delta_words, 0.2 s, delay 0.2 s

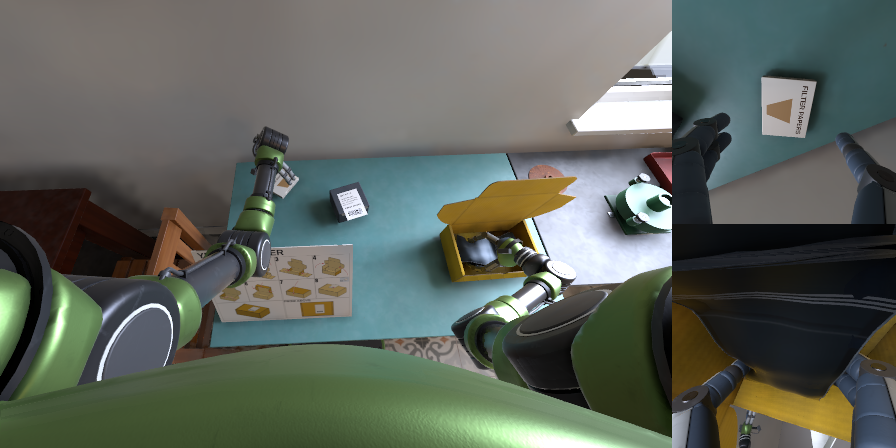R 473 873 303, -58 77 27, -6 29 -96, 66, tips 0 -42 146, 12 41 147, -12 42 147. L -222 811 599, 9 99 11, -83 1 55, 116, tips 0 67 146, 12 -66 147, -12 -66 147. Base. Camera 1692, 0 90 43, 100 0 0

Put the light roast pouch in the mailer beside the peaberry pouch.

R right 0 open 44t500476499i500524499m500523500 L right 0 close 1t500500500i500501500m500500500 B500500500
